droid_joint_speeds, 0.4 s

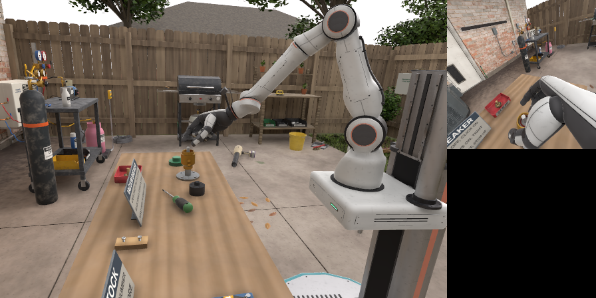R joints 37 15 123 -52 -24 114, 643 -275 167, 64 38 -67, 47 -88 -6, 44, tips 21 22 177, 22 112 178, 9 62 105, -14 57 94, -30 55 85. Torso joints 492. Camera 614 845 460, -10 -95 -28, -100 9 4

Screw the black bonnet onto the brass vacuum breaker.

[-0.24, -0.22, 0.10, -0.49, 0.39, 0.00, 0.68, 0.000, 0.000, 0.000, 0.000, 0.000, 0.000, 0.000, 0.000, 0.000, 0.000, 0.000, 0.000, 0.000, 0.000, 0.000, 0.000]
